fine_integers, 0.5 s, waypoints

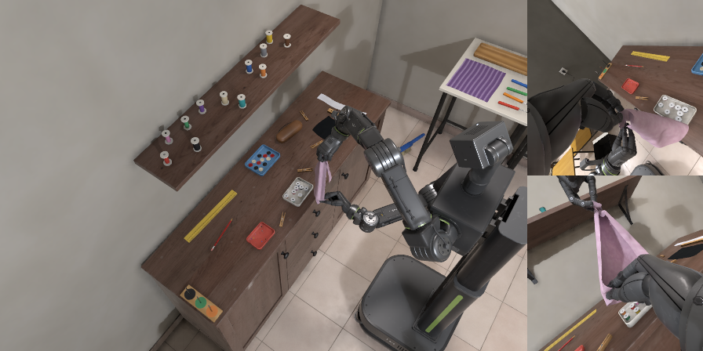R 507 117 378, 82 57 -9, 57 -78 26, 0, tips 12 35 105, 19 41 105, 4 40 107, -8 35 48, -18 35 43. L 554 39 545, 0 0 -100, -33 -94 0, 0, tips 14 -38 102, 20 -48 104, 5 -45 103, -9 -36 47, -18 -35 43. Base. Camera 82 909 1903, 38 -41 -83, -80 -60 -7
50664,11691,37842,-19580,-9092,-19445,0,1172,3477,10548,1899,4077,10506,436,4002,10650,-806,3483,4752,-1823,3452,4271,55423,3903,54522,30951,-5210,-28,0,1356,-3849,10168,2032,-4751,10444,498,-4516,10345,-852,-3596,4673,-1822,-3539,4299,0,0,0

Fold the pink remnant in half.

50680,11949,37921,-19588,-9114,-19421,0,1468,5352,9863,1768,3336,10230,412,3095,10151,-907,3575,4661,-1810,3502,4265,55427,3901,54570,31002,-5009,-19,0,1419,-4460,9919,1895,-4239,10234,488,-4280,10230,-856,-3594,4679,-1765,-3457,4290,-14,1,1
